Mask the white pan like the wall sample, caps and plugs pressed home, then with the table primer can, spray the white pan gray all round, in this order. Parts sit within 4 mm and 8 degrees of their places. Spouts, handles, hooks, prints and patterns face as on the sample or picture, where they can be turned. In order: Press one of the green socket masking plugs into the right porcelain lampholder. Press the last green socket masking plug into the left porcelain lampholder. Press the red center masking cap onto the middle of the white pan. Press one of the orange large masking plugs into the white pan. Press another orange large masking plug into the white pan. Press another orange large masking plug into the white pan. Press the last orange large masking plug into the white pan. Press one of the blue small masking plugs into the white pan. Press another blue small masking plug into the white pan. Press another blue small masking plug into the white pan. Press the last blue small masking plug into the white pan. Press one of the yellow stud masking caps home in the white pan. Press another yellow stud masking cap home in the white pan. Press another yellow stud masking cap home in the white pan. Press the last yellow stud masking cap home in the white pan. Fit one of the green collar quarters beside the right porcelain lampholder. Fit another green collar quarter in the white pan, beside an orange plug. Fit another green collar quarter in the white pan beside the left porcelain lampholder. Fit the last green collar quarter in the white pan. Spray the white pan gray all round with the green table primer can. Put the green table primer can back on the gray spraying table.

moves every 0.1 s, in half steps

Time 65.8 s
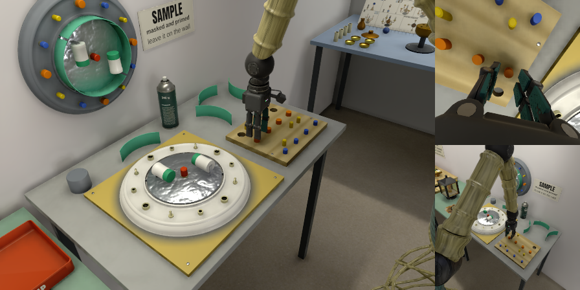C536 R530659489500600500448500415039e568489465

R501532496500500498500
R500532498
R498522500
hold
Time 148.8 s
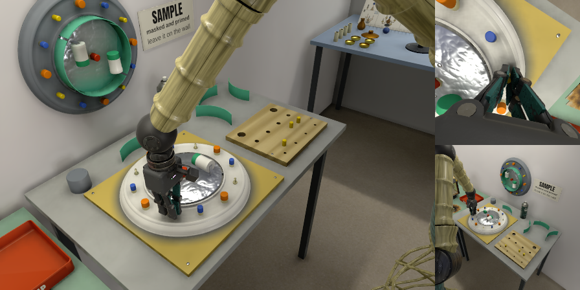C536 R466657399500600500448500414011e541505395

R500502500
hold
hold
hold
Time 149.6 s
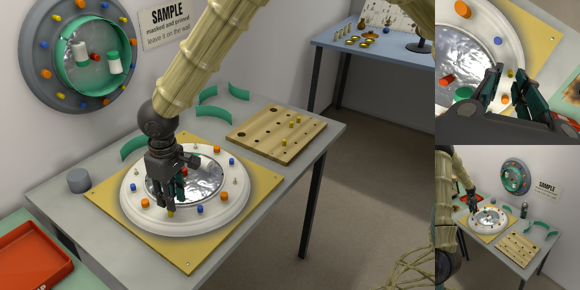C536 R468649401500600500448500414027e545499395

R557434556
R570448567
R578468571
R581484575
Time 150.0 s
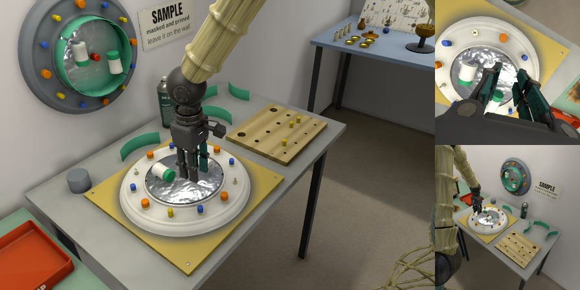C536 R484637417499600500448499414032e557486404

R583494576
R583498578
R583498578
R583500578
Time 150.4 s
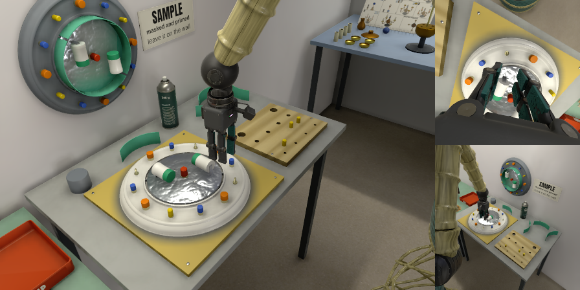C536 R502637434499600500448499415032e565478417

R583500576
R581500577
R581498577
R581500579
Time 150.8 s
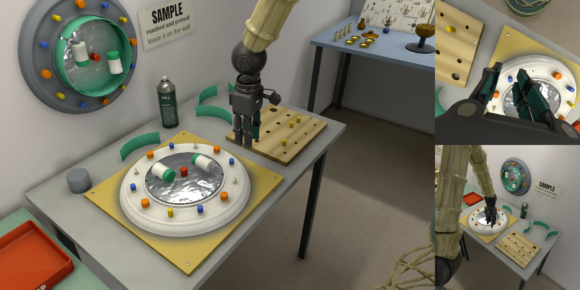C536 R520637451499600500448499415032e573474431

R581500579
R581504579
R581514577
R578526573
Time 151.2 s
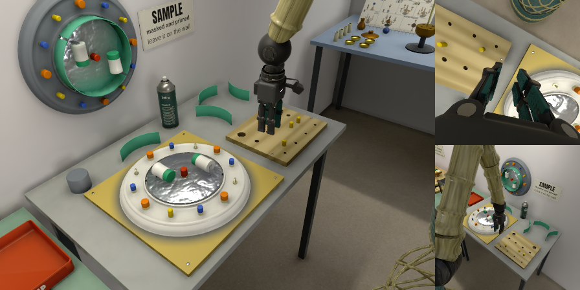C536 R538639468499600500448499414032e582471445

R570546567
R562564559
R547574548
R533570533
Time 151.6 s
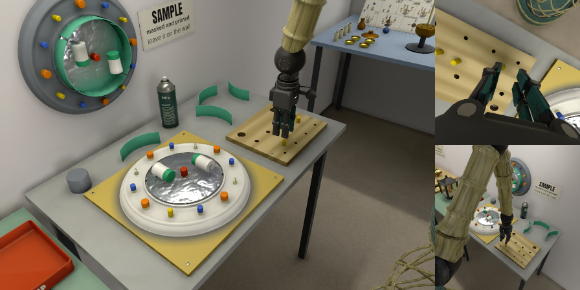C536 R550653480500600500448500415032e580478461

R518544516
hold
R501498498500500500500
hold
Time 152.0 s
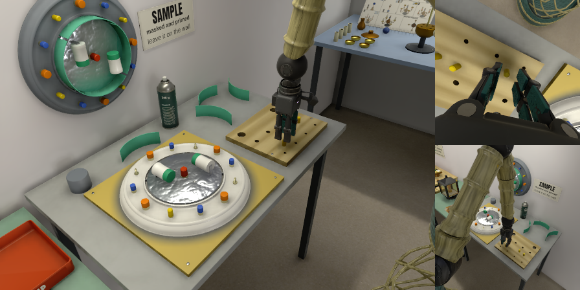C536 R552656481500600500448500415032e577482465

hold
R499518502
R499534502
R498532500
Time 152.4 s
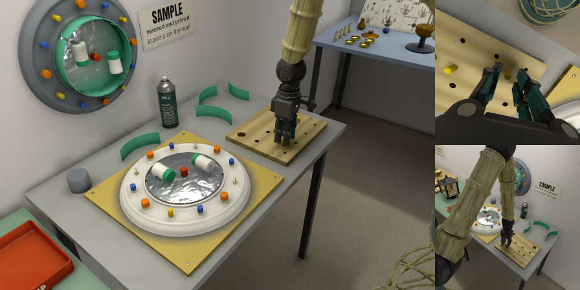C536 R552661481500600500448500415032e574486467

R500522500
hold
hold
hold
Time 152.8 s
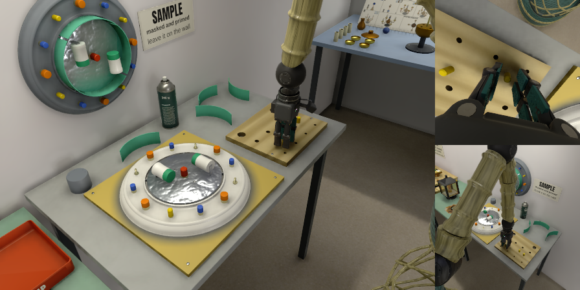C536 R552663481500600500448500415032e572488468

R500500500500500500468
hold
R500500500
hold
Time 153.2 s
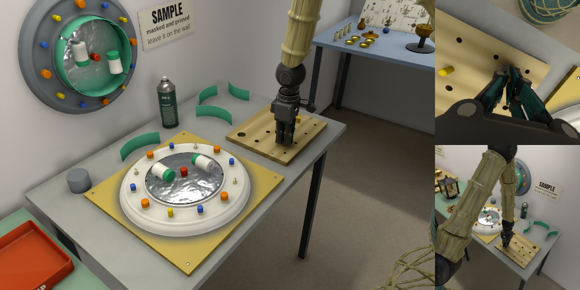C536 R552663481500600500448500415007e572488469

hold
hold
hold
hold
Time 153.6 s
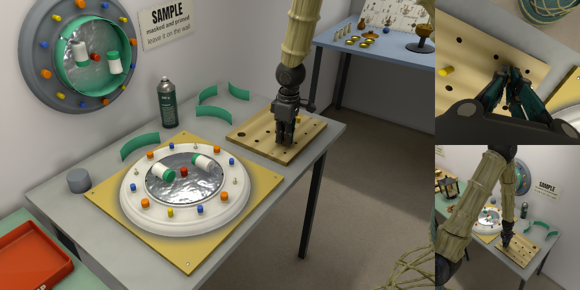C536 R552663481500600500448500415006e572488469

R500484498
R495466497
R471448493
R443440487
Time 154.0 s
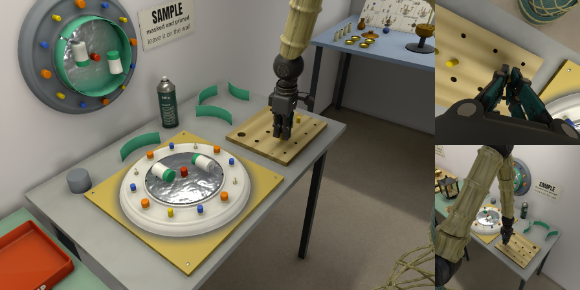C536 R547655481499600500448500415006e576483465

R416446486
R402460487
R392476490
R391488492500500500500
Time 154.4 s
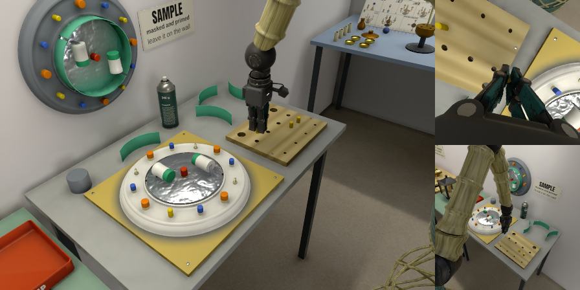C536 R526647478500600500448500415006e573481455

R387496493
R389500493
R390500488
R391500484
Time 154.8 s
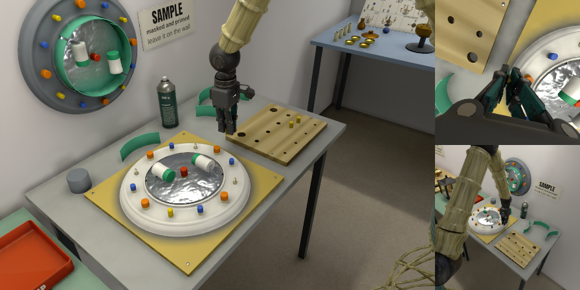C536 R502647476501600500448500415006e562487449

R393500475
R393500467
R397500458
R401500451
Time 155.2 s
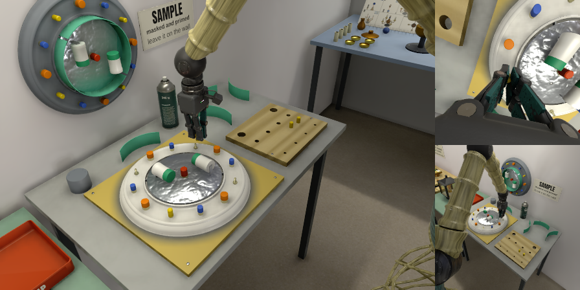C536 R479647468501600500448500415006e551495442

R406500445
R406500439
R408500438
R408502438
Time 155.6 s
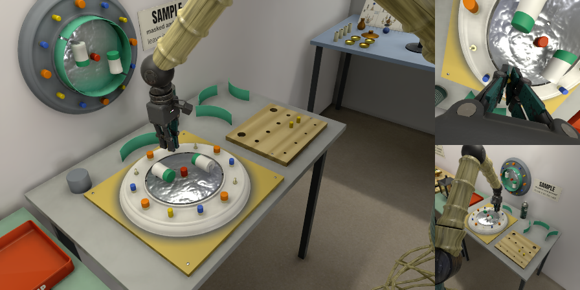C536 R458647455501600500448500415006e542504433

R407504441
R407508443
R416514451
R434516465
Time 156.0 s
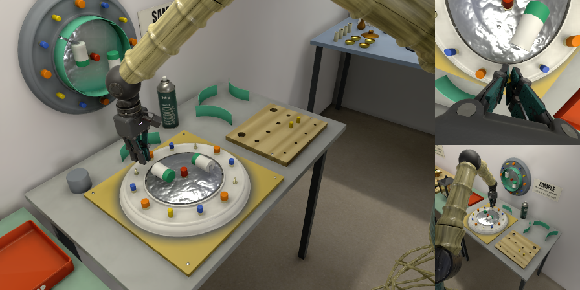C536 R439649443501600500448500415006e533516425

R463510483
R489502497
hold
hold
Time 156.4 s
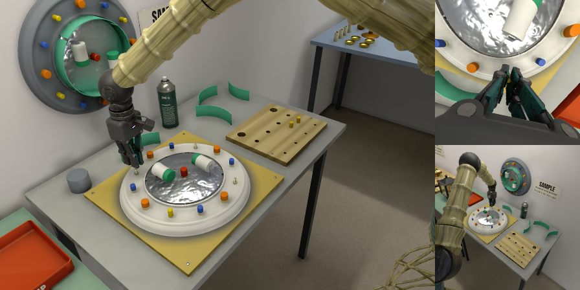C536 R436650442500600500448500415006e531520423

hold
hold
R500506500
R500512502
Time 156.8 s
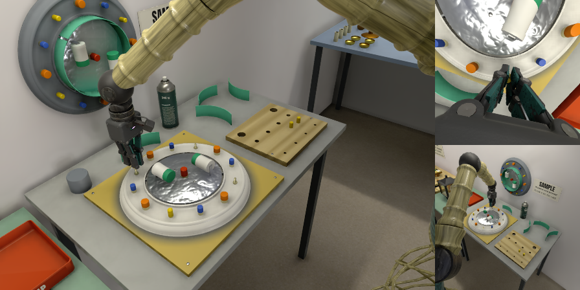C536 R436651442500600500448500415006e530520423

R500520502
R500520500
R501512498
R500506500
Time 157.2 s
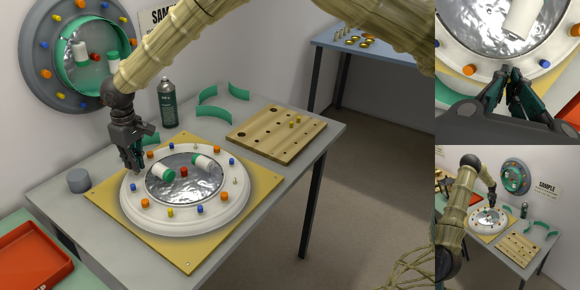C536 R436654442500600500448500415006e529522424

hold
hold
R500506500
R500512500
R500516498
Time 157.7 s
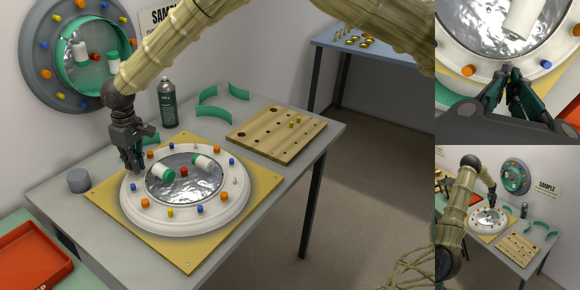C536 R436656442500600500448500415006e529523424

R500516498
R500518500
R500524500
R500524500
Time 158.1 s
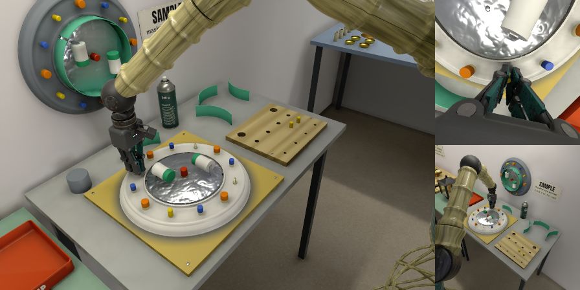C536 R436656442500600500448500415006e528524424

hold
hold
R500514500
R500504500500500500521
R500502500
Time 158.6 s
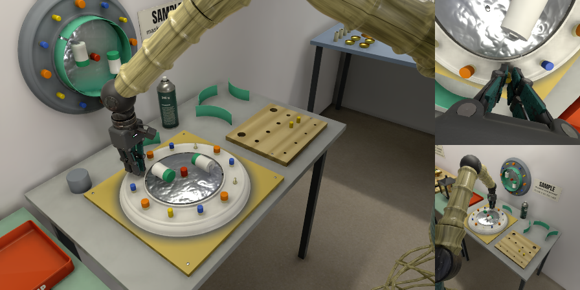C536 R436657442500600500448500414020e529524424

hold
hold
hold
hold
hold
